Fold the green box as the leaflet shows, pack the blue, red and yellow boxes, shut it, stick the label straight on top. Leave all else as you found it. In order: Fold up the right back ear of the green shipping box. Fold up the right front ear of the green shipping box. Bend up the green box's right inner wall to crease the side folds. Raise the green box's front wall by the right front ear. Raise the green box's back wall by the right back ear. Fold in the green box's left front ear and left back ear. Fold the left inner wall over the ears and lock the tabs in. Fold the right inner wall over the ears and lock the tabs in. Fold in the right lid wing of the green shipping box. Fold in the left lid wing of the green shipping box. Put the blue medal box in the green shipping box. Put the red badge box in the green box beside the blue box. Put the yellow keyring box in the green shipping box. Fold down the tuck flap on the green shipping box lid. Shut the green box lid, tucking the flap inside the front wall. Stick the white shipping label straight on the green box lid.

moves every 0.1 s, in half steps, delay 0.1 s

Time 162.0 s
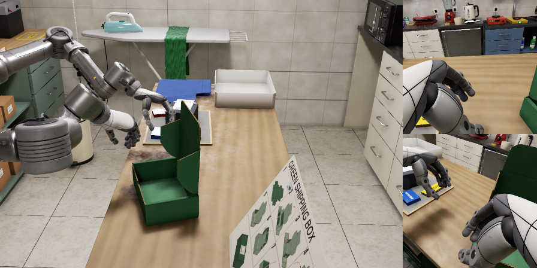C526 R434659557487591539596502528020t516532634i525569635m506569635r489569632e417604440 L461665600523586454405509469049t513482634i524416636m507417635r489415632e355610670

hold
hold
hold
hold
hold
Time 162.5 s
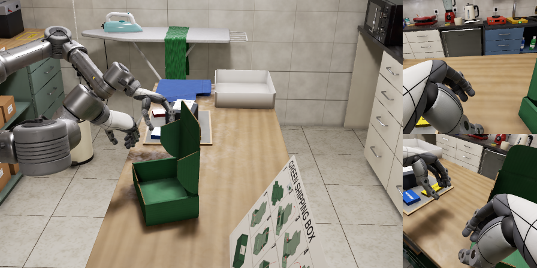C526 R434659557487591539596502528020t516532634i525569635m506569635r489569632e417604440 L461665600523586455405509469049t513482634i524416636m507417635r489415632e355610669

hold
hold
hold
R516504460507504504500t500497500i500503500m500503500r500503500 L488498530511508503500t500502500i500499500m500499500r500499500
R532508420513506507500t499494500i500507500m500507500r500507500 L477496561523518505500t499505500i500496500m500495500r500496500
